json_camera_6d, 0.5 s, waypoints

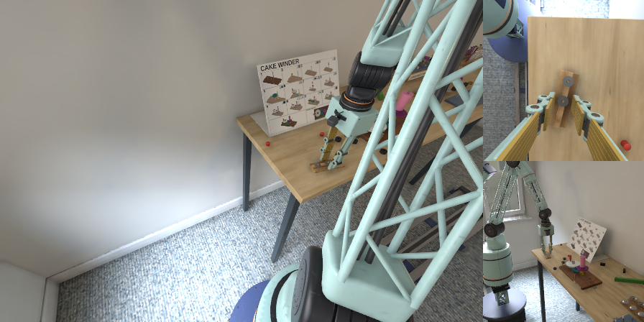R 337 -6 786, 0 68 73, -34 -69 64, 38. Base. Camera 608, 0 -68 -73
{"arm": {"position": [0.337, -0.006, 0.786], "rotation": [-0.940, 0.249, -0.235, -0.342, -0.687, 0.641], "gripper": 0.038}, "base": [0.000, 0.000, 0.000]}

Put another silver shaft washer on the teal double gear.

{"arm": {"position": [0.337, -0.006, 0.785], "rotation": [-0.940, 0.248, -0.233, -0.340, -0.688, 0.641], "gripper": 0.012}, "base": [0.000, 0.000, 0.000]}
